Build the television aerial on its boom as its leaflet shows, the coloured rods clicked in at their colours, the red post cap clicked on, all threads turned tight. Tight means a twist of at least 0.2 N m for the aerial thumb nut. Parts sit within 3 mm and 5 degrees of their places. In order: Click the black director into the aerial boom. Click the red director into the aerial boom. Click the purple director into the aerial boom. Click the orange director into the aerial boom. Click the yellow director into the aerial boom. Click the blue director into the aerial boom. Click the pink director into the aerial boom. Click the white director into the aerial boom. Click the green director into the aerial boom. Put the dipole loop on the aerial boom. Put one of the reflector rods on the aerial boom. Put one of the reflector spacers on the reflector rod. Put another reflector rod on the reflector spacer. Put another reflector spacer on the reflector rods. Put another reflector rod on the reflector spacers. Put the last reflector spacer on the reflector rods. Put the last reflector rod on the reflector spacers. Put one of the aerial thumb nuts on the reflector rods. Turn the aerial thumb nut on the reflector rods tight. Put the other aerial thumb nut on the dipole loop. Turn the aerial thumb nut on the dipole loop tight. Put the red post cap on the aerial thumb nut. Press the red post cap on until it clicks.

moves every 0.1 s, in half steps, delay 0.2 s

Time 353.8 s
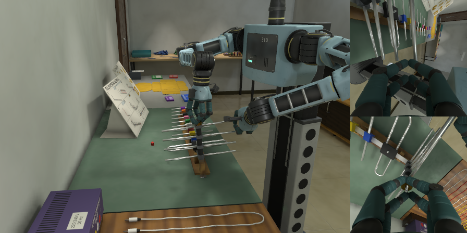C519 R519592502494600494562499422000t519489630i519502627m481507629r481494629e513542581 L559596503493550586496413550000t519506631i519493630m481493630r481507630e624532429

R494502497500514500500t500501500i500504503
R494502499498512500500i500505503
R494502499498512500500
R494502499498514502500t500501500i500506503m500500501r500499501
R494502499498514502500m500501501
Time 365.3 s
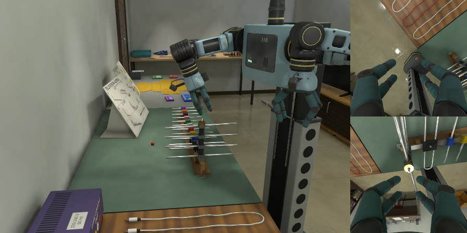C519 R525580503539592500502499600030t519477631i519523631m481523631r481477631e513538579 L580568437499600500418499557050t519533631i519467631m481467631r481533631e655528441

hold
R500500504500496500500
hold
hold
R502498502
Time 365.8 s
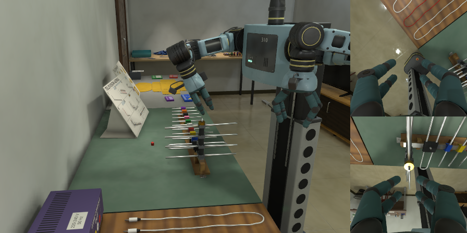C519 R525580504543590507485500599030t519477631i519523631m481523631r481477631e515537575 L580568437500600500418500557050t519533631i519467631m481467631r481533631e655528441

hold
hold
L499498506
L499498508
hold
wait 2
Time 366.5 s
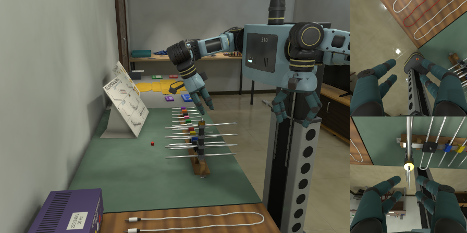C519 R525580503543590507485500599030t519477631i519523631m481523631r481477631e515537575 L580568437500600500418500557050t519533631i519467631m481467631r481533631e655528440

hold
B503499500
B513496500
B526493500
B537490500
B542488500
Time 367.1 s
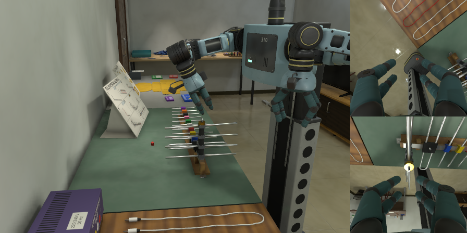C519 R524579503542590507485500599030t519477631i519523631m481523631r481477631e513537575 L579568437499600500418500557050t519533631i519467631m481467631r481533631e653528440

B540488500
B530491500
B516496500
hold
hold
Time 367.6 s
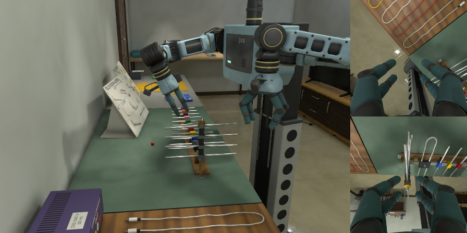C519 R501580502543590507485500599030t519477631i519523631m481523631r481477631e493537573 L556568435501600500418501557050t519533631i519467631m481467631r481533631e633528439

hold
hold
hold
hold
hold
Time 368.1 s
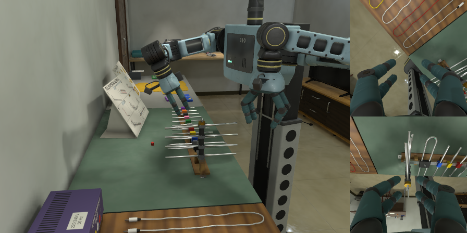C519 R503579501542590507485500599030t519477631i519523631m481523631r481477631e492537573 L558568435499600500418500557050t519533631i519467631m481467631r481533631e632528438

hold
R504504504
R502516504
R502536504
R504554504
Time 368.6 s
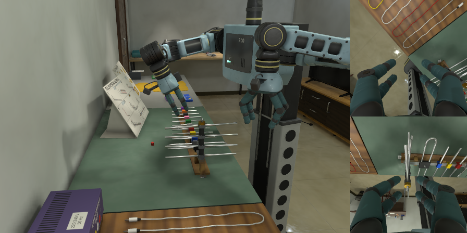C519 R502580501543590507485500599030t519477631i519523631m481523631r481477631e492537573 L557568435500600500418500557050t519533631i519467631m481467631r481533631e632528438

R506562504
R506562504
R504552504
R504540502
R502524502
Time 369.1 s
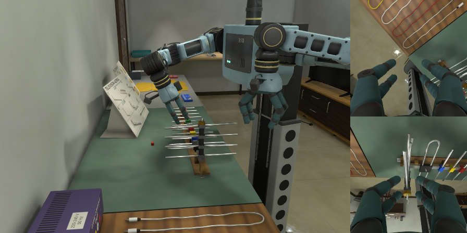C519 R502589502543590507485499599030t519477631i519523631m481523631r481477631e492542574 L557568435500600500418500557050t519533631i519467631m481467631r481533631e632528438

hold
hold
hold
hold
R499498508
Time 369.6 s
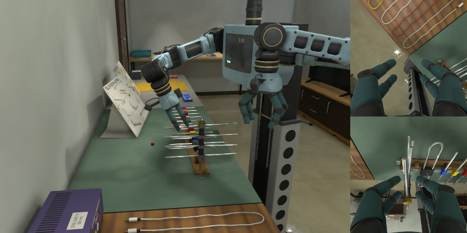C519 R503595502543590507485500599030t519477631i519523631m481523631r481477631e493544574 L557568435500600500418500557050t519533631i519467631m481467631r481533631e632528438

R499498514498502500500
R498498518
R498500520498504500500
R496500520500504500500
R496500518500504500500
R499500514t500501500
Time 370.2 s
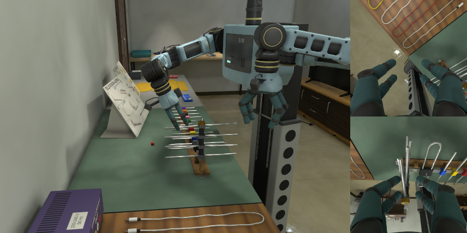C519 R502595504543590506486500599030t519477631i519523631m481523631r481477631e492544576 L557568435500600500418500557050t519533631i519467631m481467631r481533631e632528438

R499500508
R500500496500498500500
R501500484500494500500t500502499
R503498484500492500500t500502499
R505498488t500501500
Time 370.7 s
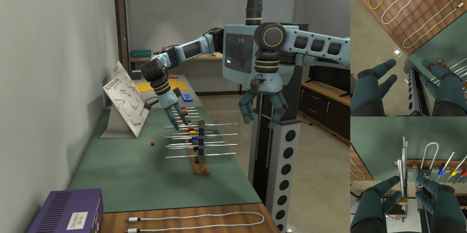C519 R502595505543590505488500599031t519476631i519523631m481523631r481477631e491545578 L557568435500600500418500557050t519533631i519467631m481467631r481533631e632528438

hold
hold
hold
R500488504t500494500i500506500m500506500r500494500
R499476506t500490500i500510500m500511500r500490500
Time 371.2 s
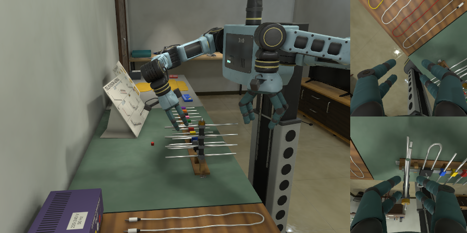C519 R502595503543590507484500599029t519477631i519523631m481523631r481477631e492544575 L557568435500600500418500557050t519533631i519467631m481467631r481533631e632528438

R500464518500504502500t500491500
R501458536500508504500m500506500r500494500
R500464572499516506500
R497476608497522508500
R496494636499526508500
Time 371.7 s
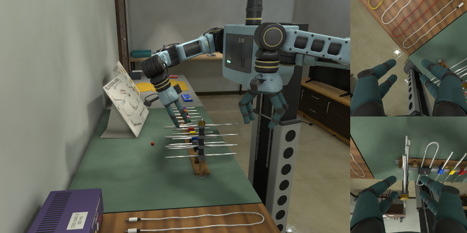C519 R502591505542591506486500599048t519468631i519532631m481532631r481468631e491543577 L557568435500600500418500557050t519533631i519467631m481467631r481533631e632528438

R499506652499526508500
R502514659501526508500
R502518659501524508500
R504524659503524508500
R505526657503522508500
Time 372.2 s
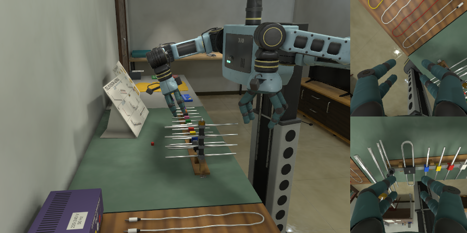C519 R501589528536593498502501600049t519467631i519533631m481533631r481467631e485544606 L556568435500600500418500557050t519533631i519467631m481467631r481533631e632528438

R504530659503522508500
R505530657503522508500
R507532657503522508500
R509532657503522506500
R509532657505522508500
